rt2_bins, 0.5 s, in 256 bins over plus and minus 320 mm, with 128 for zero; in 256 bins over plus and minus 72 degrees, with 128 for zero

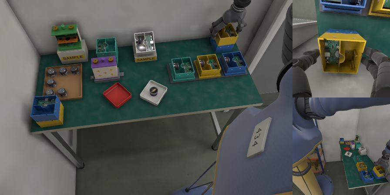R 146 -893 99, 7 -14 -99, 91 42 0, 112, tips 0 -68 177, 15 66 178, -15 66 178. Base. Camera 286 126 980, 15 -50 -85, -96 -27 -1

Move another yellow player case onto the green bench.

0 128 128 128 128 128 128 99 128 131 128 128 123 128 128 123 128 128 128 128
